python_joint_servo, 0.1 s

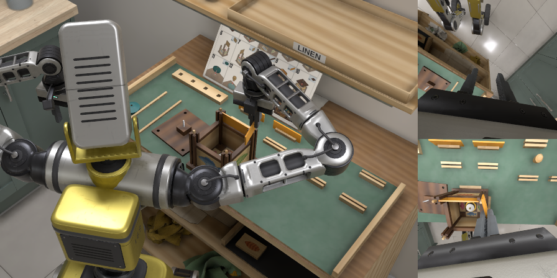R joints 116 70 -93 119 -76 104 65, 362 -298 213, 6 -3 -100, -27 -96 2, 3. L joints 117 65 -88 135 118 -101 67, 277 222 211, 0 0 -100, 10 100 0, 42. Torso joints 358. Base. Camera -671 -367 1235, 67 13 -73, 19 -98 0
right.servo_j([2.028, 1.217, -1.626, 2.070, -1.318, 1.808, 1.141])
right.gripper.move(0.003)
left.servo_j([2.051, 1.142, -1.536, 2.355, 2.054, -1.758, 1.166])
left.gripper.move(0.042)
torso.move(0.358)
base.move(0.000, 0.000, 0.000)

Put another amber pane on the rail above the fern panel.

right.servo_j([2.036, 1.180, -1.615, 2.139, -1.276, 1.795, 1.460])
right.gripper.move(0.000)
